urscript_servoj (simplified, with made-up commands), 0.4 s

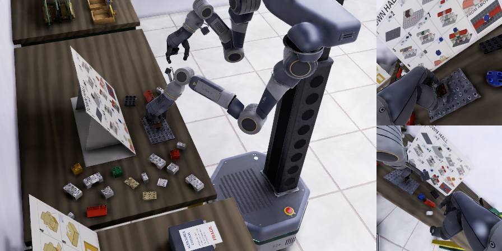R joints 88 18 -73 141 24 -106 5, 346 -250 184, 0 0 -100, 100 0 0, 34, tips 15 13 124, 15 80 125, 6 44 74, -10 40 66, -21 39 59. L joints -28 27 -19 78 -20 -80 49, 498 -61 41, 0 1 -100, -100 -5 0, 15, tips 15 -27 124, 16 -68 125, 6 -45 63, -10 -43 56, -22 -42 51. Torso joints 571. Base. Camera 822 1189 1243, -25 -68 -69, -94 33 1
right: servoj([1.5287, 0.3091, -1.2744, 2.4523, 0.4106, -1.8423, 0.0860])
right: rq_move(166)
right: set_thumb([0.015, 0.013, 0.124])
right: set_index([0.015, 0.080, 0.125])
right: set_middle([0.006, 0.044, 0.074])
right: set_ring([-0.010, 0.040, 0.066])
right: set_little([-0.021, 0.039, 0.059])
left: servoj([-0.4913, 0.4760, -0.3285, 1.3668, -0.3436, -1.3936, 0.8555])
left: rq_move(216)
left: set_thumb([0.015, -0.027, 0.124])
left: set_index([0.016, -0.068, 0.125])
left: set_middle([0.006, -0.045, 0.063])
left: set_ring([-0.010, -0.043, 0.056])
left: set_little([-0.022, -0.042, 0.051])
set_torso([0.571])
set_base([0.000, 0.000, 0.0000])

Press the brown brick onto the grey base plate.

right: set_index([0.015, 0.081, 0.125])
right: set_little([-0.021, 0.039, 0.060])
left: servoj([-0.4896, 0.4633, -0.3290, 1.3658, -0.3483, -1.3729, 0.8634])
left: rq_move(255)
left: set_thumb([0.017, -0.043, 0.119])
left: set_index([0.018, -0.050, 0.120])
